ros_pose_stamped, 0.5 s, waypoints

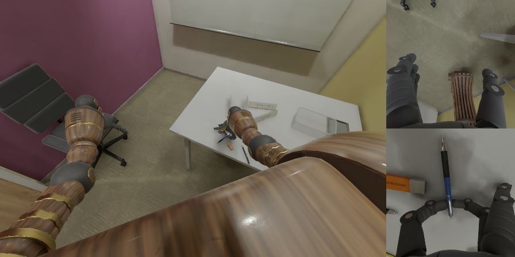R 585 -433 2, 2 0 -100, 94 33 2, 5, tips 0 -14 128, 23 94 136, 0 9 130, -23 94 136. L 700 237 178, 0 0 -100, 0 -100 0, 126, tips 0 76 145, 23 -74 147, 0 -74 147, -23 -74 147. Camera 120 -23 856, 56 -20 -80, -34 -94 0
right_pose: {position: {x: 0.5855, y: -0.4331, z: 0.0021}, orientation: {x: 0.578, y: 0.816, z: 0.008, w: 0.008}}
right_gripper: {position: 0.0048}
right_thumb: {thumb_x: 0.0000, thumb_y: -0.0138, thumb_z: 0.1280}
right_index: {index_x: 0.0230, index_y: 0.0941, index_z: 0.1363}
right_middle: {middle_x: 0.0000, middle_y: 0.0086, middle_z: 0.1298}
right_ring: {ring_x: -0.0230, ring_y: 0.0941, ring_z: 0.1364}
left_pose: {position: {x: 0.6995, y: 0.2366, z: 0.1777}, orientation: {x: 1.000, y: -0.001, z: 0.000, w: 0.000}}
left_gripper: {position: 0.1261}
left_thumb: {thumb_x: 0.0000, thumb_y: 0.0758, thumb_z: 0.1449}
left_index: {index_x: 0.0230, index_y: -0.0741, index_z: 0.1465}
left_middle: {middle_x: 0.0000, middle_y: -0.0741, middle_z: 0.1465}
left_ring: {ring_x: -0.0230, ring_y: -0.0741, ring_z: 0.1465}

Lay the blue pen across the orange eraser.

right_pose: {position: {x: 0.5795, y: -0.4348, z: 0.0277}, orientation: {x: 0.583, y: 0.812, z: 0.003, w: 0.003}}
right_gripper: {position: 0.0000}
right_thumb: {thumb_x: 0.0000, thumb_y: -0.0099, thumb_z: 0.1269}
right_index: {index_x: 0.0230, index_y: 0.0897, index_z: 0.1395}
right_middle: {middle_x: 0.0000, middle_y: 0.0028, middle_z: 0.1271}
right_ring: {ring_x: -0.0230, ring_y: 0.0828, ring_z: 0.1430}
left_pose: {position: {x: 0.6992, y: 0.2363, z: 0.1776}, orientation: {x: 1.000, y: 0.000, z: 0.000, w: 0.000}}
